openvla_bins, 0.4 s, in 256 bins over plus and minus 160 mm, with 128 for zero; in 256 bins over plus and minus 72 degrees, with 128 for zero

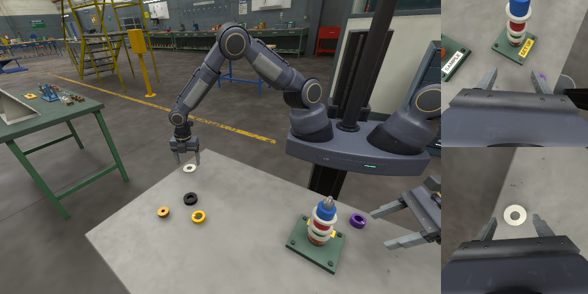R -141 66 869, 7 83 55, 99 2 -14, 79. L 403 202 492, -60 58 55, 21 -55 81, 74. Base. Camera 561, -6 -83 -55

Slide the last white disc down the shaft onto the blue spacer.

130 128 127 128 128 128 182 128 128 128 128 128 128 173 128 128 128
